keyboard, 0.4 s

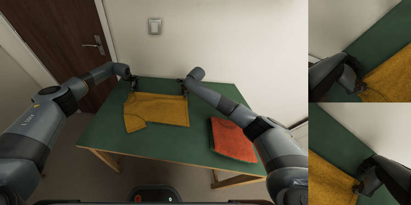R 222 496 571, -1 99 -11, 16 11 98, 41, tips 17 18 124, 26 76 125, 6 75 124, -15 76 121. L -152 496 624, -2 99 -11, -16 -11 -98, 41, tips 17 -18 123, 26 -75 125, 6 -76 125, -15 -76 121. Base. Head 0 46. Camera 526, 0 72 70, 100 0 0

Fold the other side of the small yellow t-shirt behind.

R> r9 i1 L> r9 w1 i1
